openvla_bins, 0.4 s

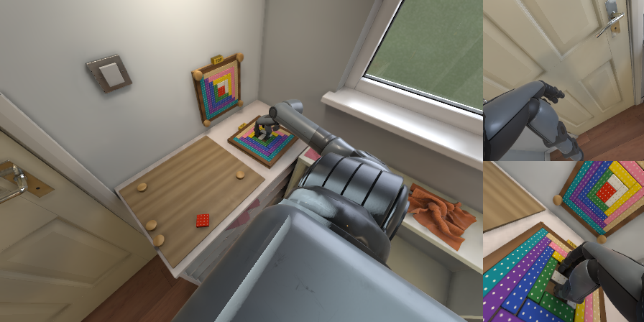R 103 -125 888, -1 62 78, -75 -52 41, 25, tips 16 27 124, 25 68 125, 6 68 125, -14 42 56. L -643 374 215, 0 63 78, 77 50 -40, 96, tips 17 13 122, 29 -106 123, 6 -107 125, -18 -107 121. Base. Head -50 51. Camera 639, 0 -63 -78

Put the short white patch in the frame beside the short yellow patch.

128 128 128 133 123 132 68 128 128 128 128 128 128 128 128 128 128 127 134 128 128 128 128 128 128 255 128 128 128 128 128 128 128 128 128 128 128 128 128 128 128 128 128
